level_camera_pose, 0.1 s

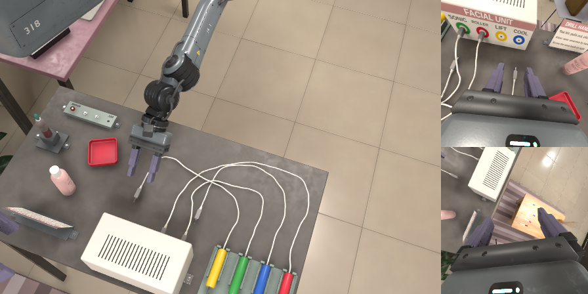R -378 808 216, 45 87 -20, 25 -34 -91, 94. L -187 1043 475, -27 60 -75, -94 0 33, 44. Base. Camera 1833, 1 88 47, 100 -2 0
R406702304545587480525466409094 L453761369473560425406500533044 B500500500

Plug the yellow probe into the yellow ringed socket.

L452761369473561426406499534044
